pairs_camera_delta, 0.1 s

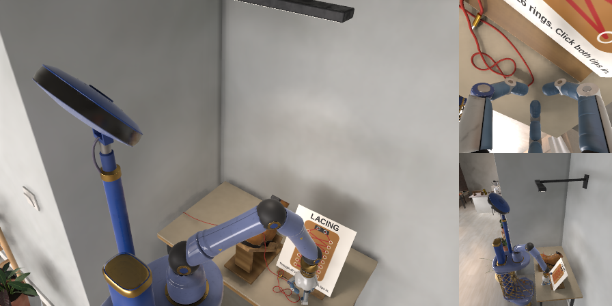R 295 578 1522, -3 82 58, 83 34 -44, 26, tips 0 -21 132, 18 10 133, -19 10 133. Base. Camera 2174, 2 -82 -57

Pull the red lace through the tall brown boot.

position x=+0 y=+0 z=+0 thumb thumb_x=+0 thumb_y=+0 thumb_z=+0 index index_x=+1 index_y=+0 index_z=+0 middle middle_x=+0 middle_y=+0 middle_z=+0
